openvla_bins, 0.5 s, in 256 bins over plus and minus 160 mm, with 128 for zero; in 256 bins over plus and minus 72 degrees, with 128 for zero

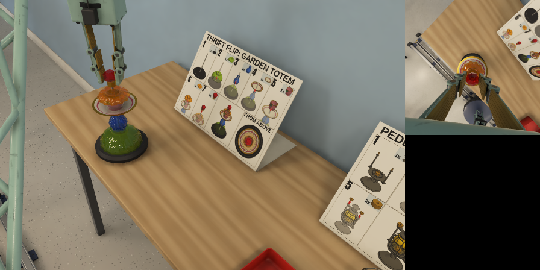R -260 -171 1042, -1 77 64, 98 12 -13, 38. Base. Camera 807, 1 -77 -64

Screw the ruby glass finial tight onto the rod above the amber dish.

128 131 131 128 128 128 0 128 128 128
